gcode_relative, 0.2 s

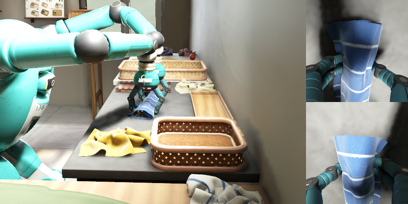R 533 -65 16, -2 0 -100, -99 12 2, 57, tips 0 -37 145, 12 37 146, -12 37 146. L 552 88 16, -2 0 -100, 99 -13 -2, 49, tips 0 32 144, 12 -34 146, -12 -34 146. Base. Camera 609 -1269 391, -4 96 -27, 100 4 0

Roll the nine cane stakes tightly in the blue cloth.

T1 G91 G1 X-1.3 Y0.2 Z0.6 A0.0 B0.0 C0.0 S31.6
T1 M100 (thumb) 0.0 7.6 -1.6
T1 M100 (index) 0.0 -7.6 -0.7
T1 M100 (middle) 0.0 -7.3 -1.5
T2 G91 G1 X0.0 Y0.0 Z0.0 A0.0 B0.0 C0.0 S62.8
T2 M100 (thumb) 0.0 4.7 -0.7
T2 M100 (middle) 0.0 -1.5 0.5
